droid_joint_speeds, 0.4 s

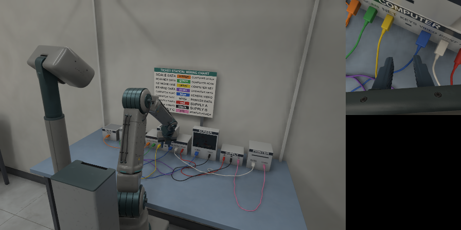R joints -18 16 -20 114 42 31 -64, 585 56 90, 42 25 -87, 51 -86 0, 31. Torso joints 393. Base. Camera -502 -355 701, 89 30 -33, 33 -94 3

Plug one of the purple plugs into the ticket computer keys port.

[0.10, 0.02, 0.18, -0.05, 0.07, 0.55, -1.10, 0.72, 0.001, 0.000, 0.000, 0.000]
